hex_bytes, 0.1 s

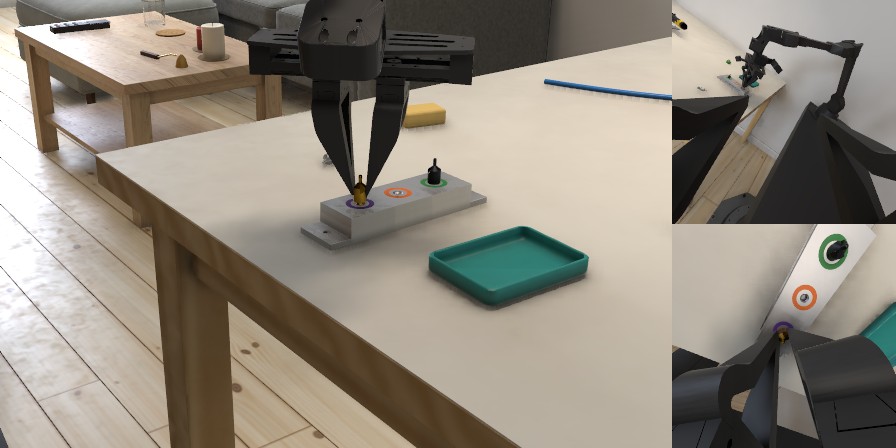R 18 235 613, 0 100 -1, 99 0 -16, 9. L -328 49 768, 76 12 -64, -59 -29 -76, 66. Camera 275, 0 40 92, 100 0 0

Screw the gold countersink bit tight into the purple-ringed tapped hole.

8088018007FE80880FAC1800800800800800800000
